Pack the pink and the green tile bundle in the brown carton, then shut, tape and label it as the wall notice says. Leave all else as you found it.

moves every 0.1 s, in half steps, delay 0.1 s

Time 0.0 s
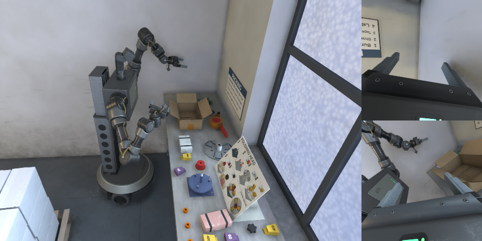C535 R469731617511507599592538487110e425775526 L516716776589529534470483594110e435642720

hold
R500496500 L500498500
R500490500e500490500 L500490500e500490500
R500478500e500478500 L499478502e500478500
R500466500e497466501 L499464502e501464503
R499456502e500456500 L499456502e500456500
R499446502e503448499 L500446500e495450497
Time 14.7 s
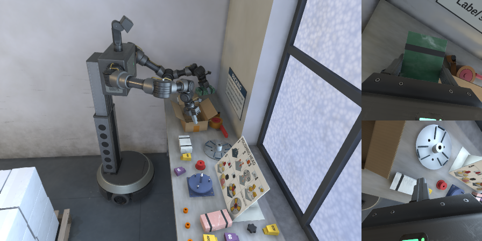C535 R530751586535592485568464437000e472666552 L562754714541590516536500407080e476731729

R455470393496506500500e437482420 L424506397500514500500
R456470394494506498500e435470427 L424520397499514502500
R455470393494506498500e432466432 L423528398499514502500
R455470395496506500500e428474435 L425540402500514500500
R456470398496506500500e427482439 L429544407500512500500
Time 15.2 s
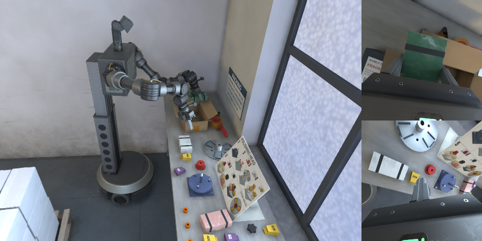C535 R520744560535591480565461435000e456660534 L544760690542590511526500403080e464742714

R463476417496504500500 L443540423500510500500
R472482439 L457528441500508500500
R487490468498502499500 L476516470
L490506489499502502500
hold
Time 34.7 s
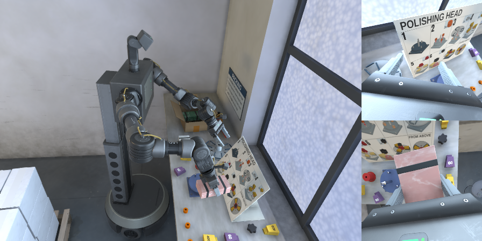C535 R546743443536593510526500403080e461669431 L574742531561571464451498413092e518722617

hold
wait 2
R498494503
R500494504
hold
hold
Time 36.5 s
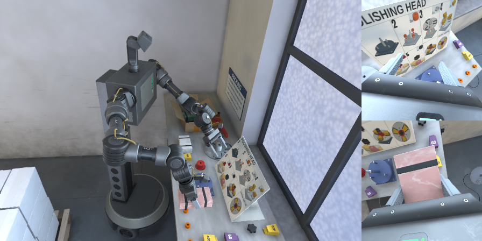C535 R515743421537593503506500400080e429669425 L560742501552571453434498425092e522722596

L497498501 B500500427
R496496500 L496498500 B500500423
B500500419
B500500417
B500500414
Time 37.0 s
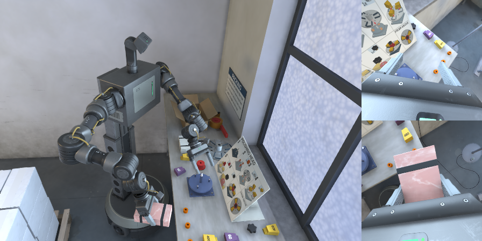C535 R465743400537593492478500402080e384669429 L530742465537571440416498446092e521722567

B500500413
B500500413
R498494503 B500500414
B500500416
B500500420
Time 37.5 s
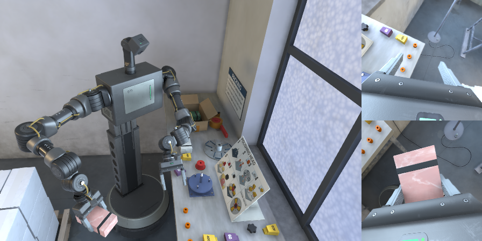C535 R405743395532593481449500414080e337669448 L487742437517571432403498474092e510722536

B500500425
B500500428
R505494503 B500500433
B500500441
B500500448
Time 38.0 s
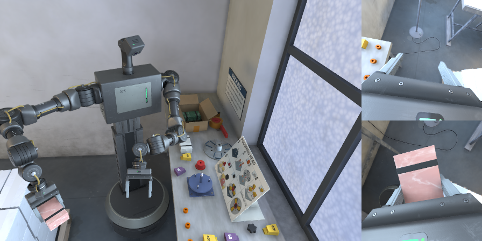C535 R358743405527593474430500429080e305669472 L448742425499571430400498499092e494722515

B500500455
R503494502 L506498502 B500500463
Re504490498 B500500471
R504494500 B500500480
L503500502 B500500489
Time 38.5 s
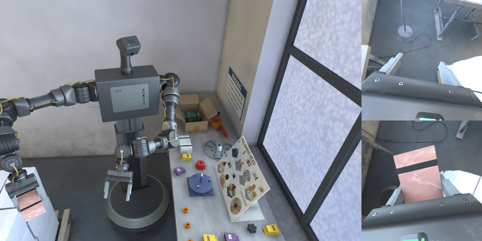C535 R336743414523593471421500439080e291667488 L427742422490571430401498512092e485722506

R506494502 L506500502
hold
hold
hold
R499496502
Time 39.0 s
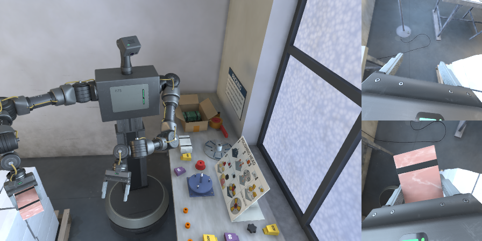C535 R336743415523593471421500439080e291667488 L427742422490571430401498513092e485722506

hold
hold
hold
hold
B494500500
B483500500
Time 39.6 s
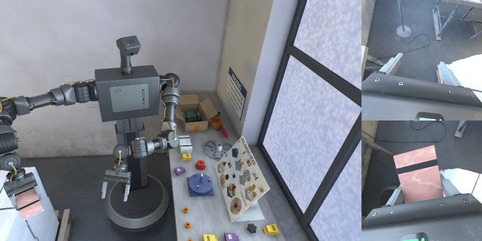C535 R335743414523593471421500439080e291667489 L427742422490571430401498513092e485722507

B469500500
B458500500
B448500500
B441500501
B436500501
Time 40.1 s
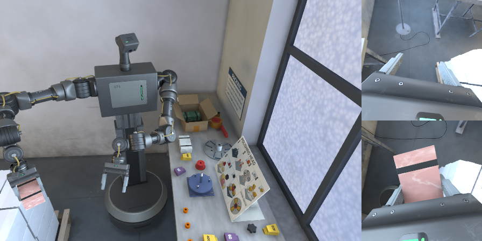C535 R330743433523593471421500439080e284667510 L421742441490571430401498513092e478722529

B433500501
B433500501
B435500501
B440500501
B447500500
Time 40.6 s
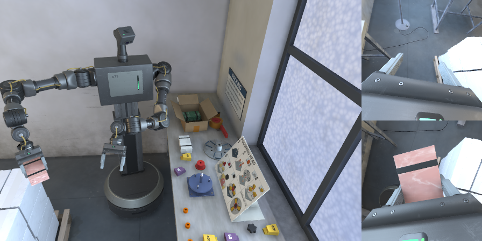C535 R320743466523593471421500439080e275667542 L411742474490571430401498512092e468722561

B458500500
B469500500
B481500500
hold
hold
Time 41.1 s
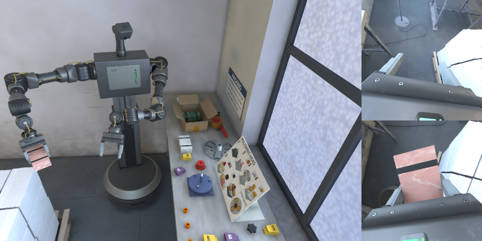C535 R315743483523593470421500439080e271667556 L406742491490571430401498512092e464722575

hold
hold
hold
hold
hold
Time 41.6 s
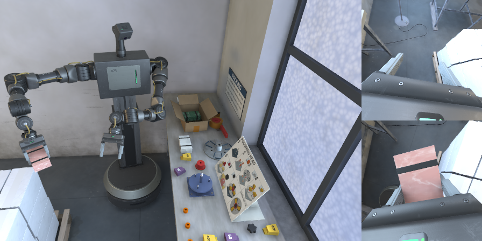C535 R315743482523593471421500439080e271667556 L407742490490571430401498512092e464722575

hold
hold
hold
hold
hold
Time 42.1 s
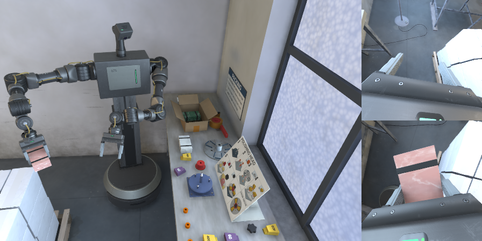C535 R315743482523593471421500439080e271667556 L407742490490571430401498512092e464722575

B500500504
B500500510
B500500517
B500500523
R504494500 B500500529
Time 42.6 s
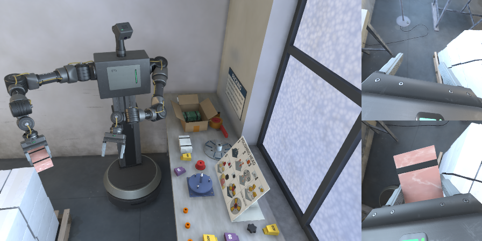C535 R321743480524593471423500436080e275667551 L412742491493571430400498509092e468722578

L505498503 B500500535
R503494502 B500500541
B500500546
R503496502 B500500552
B500500556
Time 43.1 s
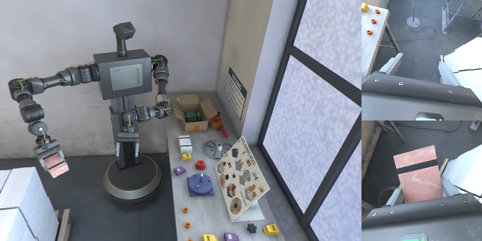C535 R347743471528593475433500426080e292667533 L435742495503571430400498495092e479722589

R503494502 L503498502 B500500561
B500500565
B500500570
R502494504 B500500573
B500500578
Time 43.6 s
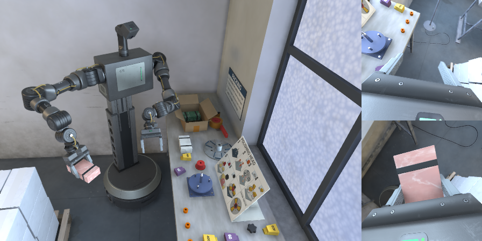C535 R391743463533593482452500412080e325667511 L472742508519571432404498472092e492722611

L502500504 B500500579
B500500582
B500500586
R501494503 B500500588
B500500588
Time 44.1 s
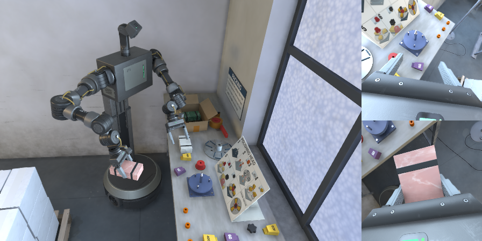C535 R448743470537593493480500402080e372667496 L512742536538571441417498445092e501722641

B500500589
B500500588
L498496503 B500500590
B500500589
B500500588
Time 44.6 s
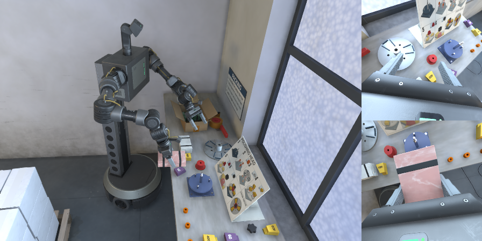C535 R505743496537593505512500401080e424667496 L544742578555571456439498421092e500722674

B500500586
B500500584
B500500583
L497498501 B500500580
B500500577
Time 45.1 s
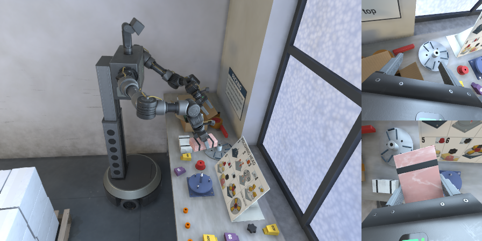C535 R548743536534593516542500409080e471667511 L560742626566571475466498406092e490722704

B500500573
B500500569
R496496500 B500500564
B500500561
L498498499 B500500556
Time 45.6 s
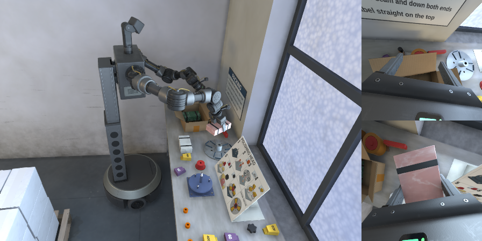C535 R573743577529593524563500423080e504667533 L562742668570571492490498400092e475722725

R496494500 B500500550
R497494498 B500500545
B500500539
L497498498 B500500533
B500500527
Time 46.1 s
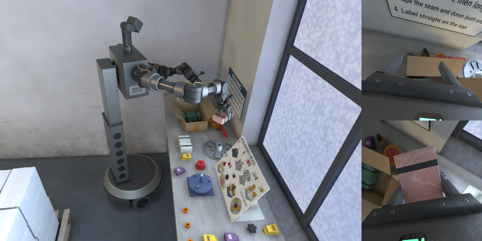C535 R583743607524593528575500434080e521667550 L558742695570571504507498400092e463722736

R497494498 B500500522
B500500515
R498496496 L499498497 B500500509
R498496496
hold
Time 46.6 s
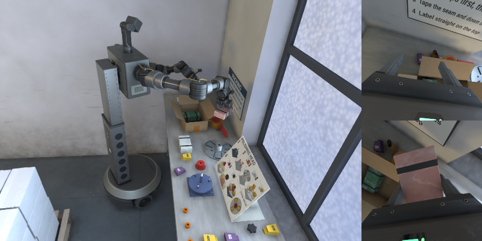C535 R586743618523593530579500439080e526668556 L555742705570571508513498401092e459722739

hold
hold
hold
R484502511500506500500
R465510521499514502500
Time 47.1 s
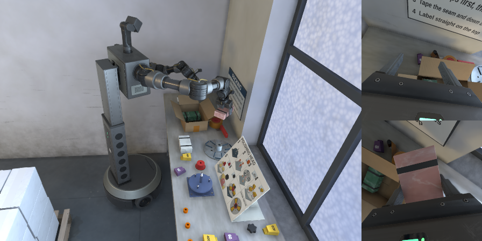C535 R586743618523593530579500439080e526668556 L555742704570571508513498401092e459722739

R443520533498526503500
R429526545498534503500
R416532553499538502500
R411532557499538502500
R412534555499536502500
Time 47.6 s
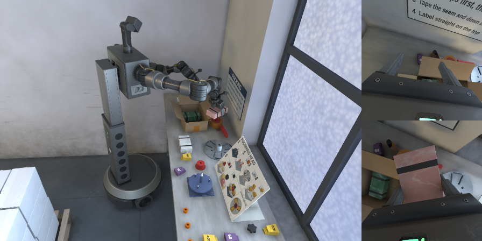C535 R571750627528593522561500421080e528670559 L555742704570571508513498401092e459722739

R412534555499536502500e536500566
R412536555500538500500
R414534557500538500500
R415534555500536500500
R420530551501532498500e540490635
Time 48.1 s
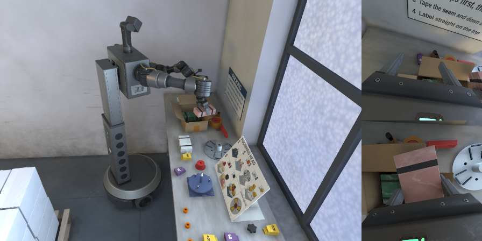C535 R550759641533593512534500406080e538672580 L555742704570571508513498401092e459722739

R432526540501526498500e529484625
R453514529499520497500e517484603
R473506516e507494559
R490500505500504500500e503494525
Re501494503
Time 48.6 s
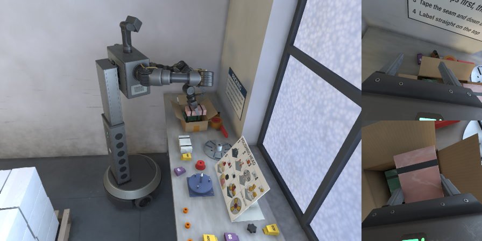C535 R538765649537593506518500402080e542670601 L555742705570571508513498401092e459722739

R499496497
hold
R497496501
hold
R499498502
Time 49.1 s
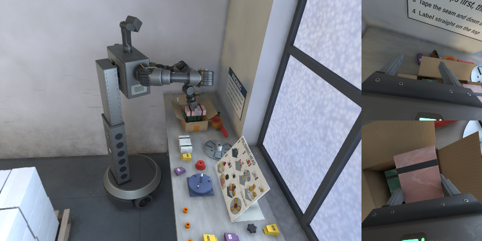C535 R538765649536593507518500402080e542669600 L555742704570571508513498401092e459722739

R497512508
R496530514
R495552518500498500500
R495570518
R497580512500498500500
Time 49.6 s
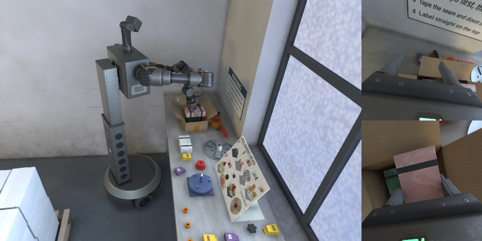C535 R538772651536593507518500402080e542677604 L555742704570571508513498401092e459722739

R497582505e496564507
R498576499e494554501
R497566498
R498548499
R497534501
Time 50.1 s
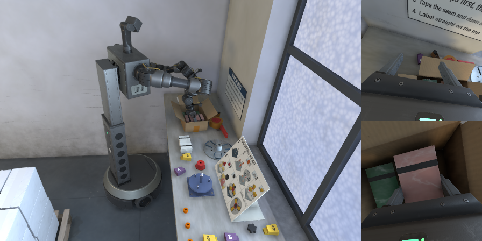C535 R538791652536593507519500402080e541691605 L555742704570571508513498401092e459722739

R497524501
R498524499500500500512
R498516499
hold
hold
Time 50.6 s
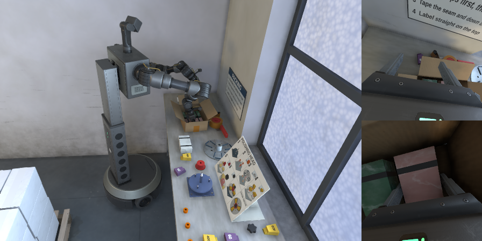C535 R538797652536593507519500402092e540695605 L555742704570571508513498401092e459722739

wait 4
R501500498
hold
hold
hold
R500478500 L514508504501504503518
